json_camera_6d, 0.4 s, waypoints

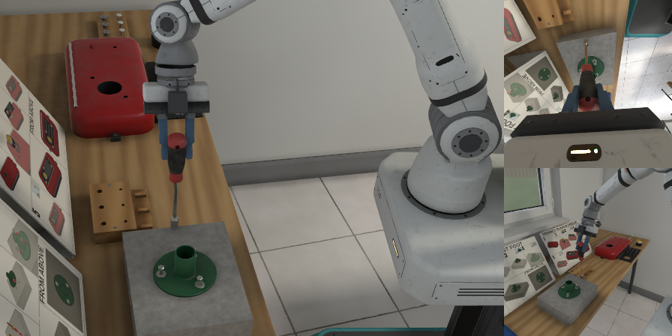R -132 -29 1293, -2 96 28, 98 -3 17, 31. Base. Camera 1065, 7 -78 -63
{"arm": {"position": [-0.132, -0.029, 1.293], "rotation": [-0.175, -0.278, 0.945, 0.984, -0.033, 0.172], "gripper": 0.031}, "base": [0.000, 0.000, 0.000]}

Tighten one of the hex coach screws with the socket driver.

{"arm": {"position": [-0.134, -0.033, 1.298], "rotation": [-0.171, -0.111, 0.979, 0.985, -0.037, 0.168], "gripper": 0.000}, "base": [0.000, 0.000, 0.000]}
